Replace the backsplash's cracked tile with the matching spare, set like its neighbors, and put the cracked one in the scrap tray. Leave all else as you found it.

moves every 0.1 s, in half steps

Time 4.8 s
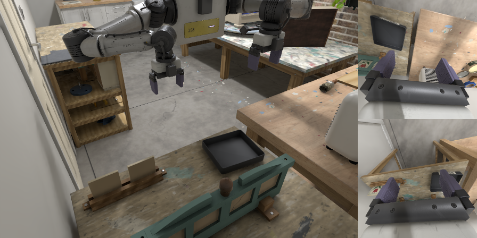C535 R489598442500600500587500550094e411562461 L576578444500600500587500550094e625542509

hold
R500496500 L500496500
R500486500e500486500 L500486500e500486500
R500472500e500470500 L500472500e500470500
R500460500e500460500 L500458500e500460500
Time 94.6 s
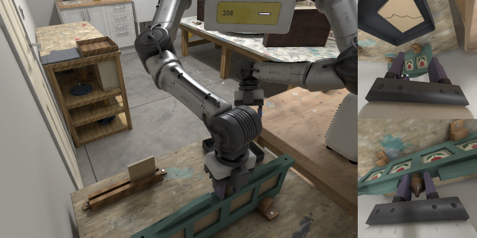C535 R528610336500600500596500526030e486550405 L561617410500582443594480472056e610553377

R500500500500618500500
R500500500500618500500
R500500500500618500500
R501500502500618500500
R501500502500618500500e501510504
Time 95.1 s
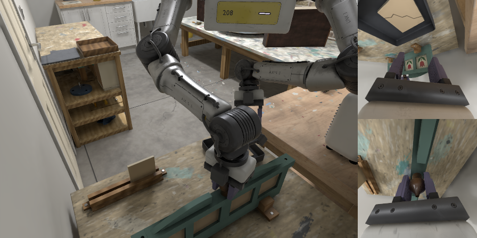C535 R527610336500600500567500425030e487554406 L561617410500582443594480472056e610553377

R501500502500618500500
R501500502500618500500
R501500502500620500500
R502500499500620500500e507510505
R502500499500618500500
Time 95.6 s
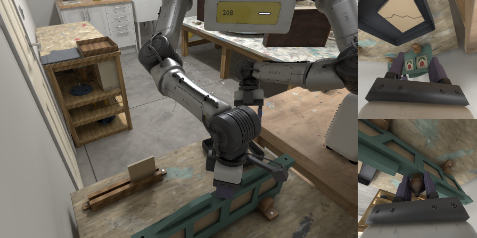C535 R527610336500600500462500408030e488557408 L561617410500582443594480472056e610553377

R502500499500610500510
R502500499500568500500
R502500499500524500500
hold
R500500500
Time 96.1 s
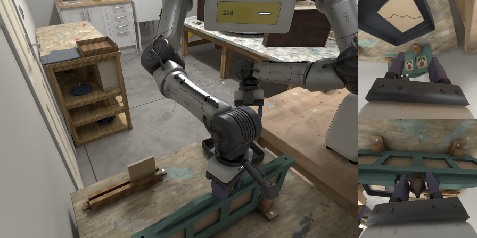C535 R528610336500600500428500431040e490559409 L561617410500582443594480472056e610553377

hold
R498500501500492500500
R500500500500450500500
R500500500500406500500e491482492
R499500498500386500500
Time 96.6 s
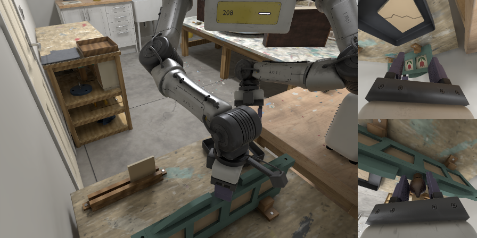C535 R528610336500600500467500405040e489557408 L561617410500582443594480472056e610553377

R499500498500382500500
R501500502500382500500
R501500502500382500500
R500500500500382500500e492482493
R499498498500382500500
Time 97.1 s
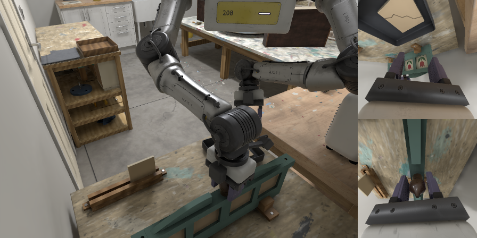C535 R528610336500600500570500429040e487554406 L561617410500582443594480472056e610553377

R499498498500382500500
R500500500500382500500
R500500500500382500500e496486495
R500500500500382500500
R500500500500382500500
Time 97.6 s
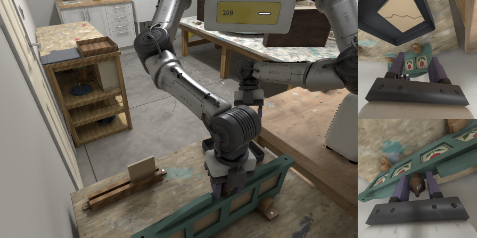C535 R528610336500600500595500532040e486550405 L561617410500582443594480472056e610553377

R500500500500382500500
R500500500500382500500e498488497
R500500500500382500500
R500500500500382500500
R500500500500382500500e499486496
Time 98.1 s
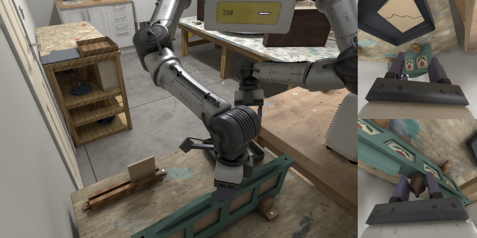C535 R528610336500600500514500599040e485548405 L561617410500582443594480472056e610553377

R500500500500382500500
R500500500500382500500
R501500502500382500500
R500500500500382500500
R499500498498382501500e499488496
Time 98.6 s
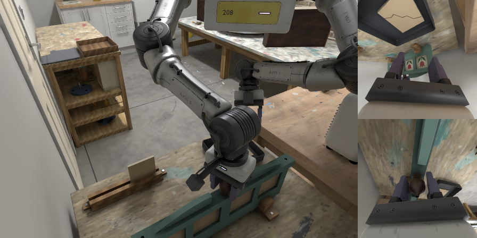C535 R527611336500600500417500556040e485546404 L561617410500582443594480472056e610553377

R500498500500382500500
R500498500500382500500
R500502500500390500460
R500502500500432500500
R500500500500476500500
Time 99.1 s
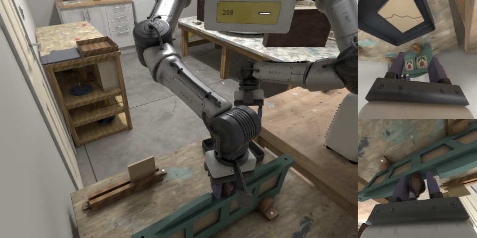C535 R528610336500600500403500474039e485544403 L561617410500582443594480472056e610553377

R500498500500496500500
hold
R500500500
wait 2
R500500500500548500500e499496498
R500500500500594500500
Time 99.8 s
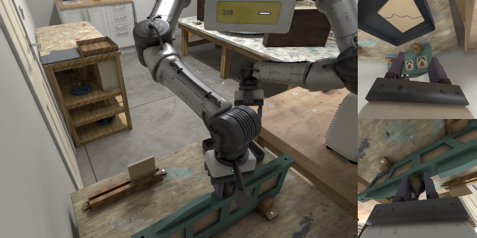C535 R528610336500600500401500487030e485544403 L561617410500582443594480472056e610553377

R500500500500610500500
R500500500500612500500
R500500500500614500500e501504502
R500500500500614500500
R500500500500612500500
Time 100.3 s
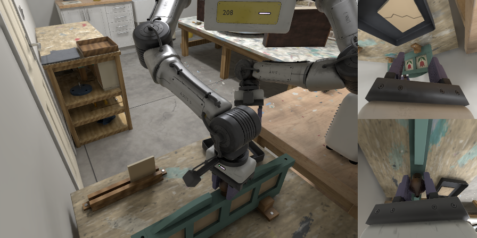C535 R528610336500600500440500580030e485546404 L561617410500582443594480472056e610553377

R500500500500612500500
R500500500500614500500e500502500
R500500500500614500500
R500500500500614500500
R500500500500614500500
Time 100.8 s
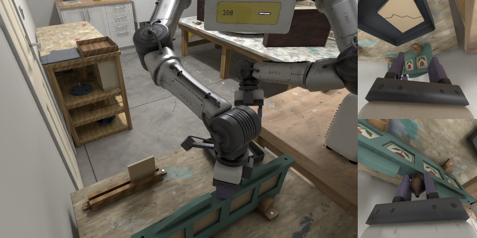C535 R528610336500600500541500591030e485548404 L561617410500582443594480472056e610553377

R500500500500612500500
R500500500500612500500
R500500500500614500500e501506502
R500500500500614500500
R500500500500612500500
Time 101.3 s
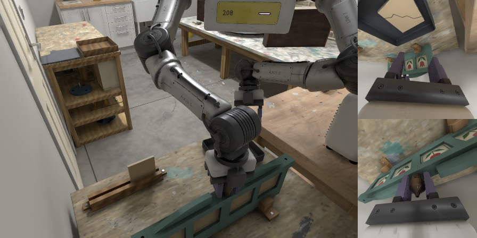C535 R528611336500600500600500508030e486551405 L561617410500582443594480472056e610553377

R500500500500612500500
R500500500500614500500e502508503
R500500500500614500500
R500500500500612500500
R500500500500612500500
